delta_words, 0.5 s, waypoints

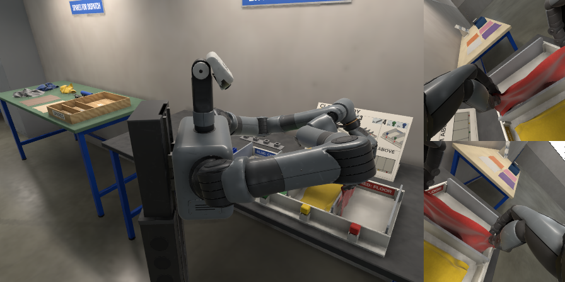R 447 557 804, 0 100 0, 79 0 -61, 0, tips 17 43 122, 24 55 125, 6 51 125, -13 48 121. L 565 558 951, 0 100 0, -78 0 63, 0, tips 17 -39 122, 24 -53 125, 6 -52 123, -13 -48 121. Base. Camera 728, -2 43 90, 100 4 0

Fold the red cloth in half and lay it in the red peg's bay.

R down 4 near 1 ccw 1t501514494i499490496m500494497r500500500 L left 2 down 3 away 1 ccw 1t503484494i499514494m500503498r500499500 B500500500
